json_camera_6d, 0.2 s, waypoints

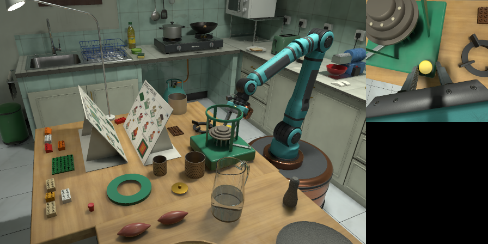R 244 22 1517, -38 92 7, -70 -34 63, 43. Base. Camera 811, 1 -88 -47
{"arm": {"position": [0.244, 0.022, 1.517], "rotation": [-0.605, -0.193, -0.772, -0.697, -0.339, 0.631], "gripper": 0.043}, "base": [0.000, 0.000, 0.000]}

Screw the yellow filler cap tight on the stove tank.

{"arm": {"position": [0.241, 0.021, 1.518], "rotation": [-0.407, -0.121, -0.905, -0.875, -0.231, 0.424], "gripper": 0.043}, "base": [0.000, 0.000, 0.000]}
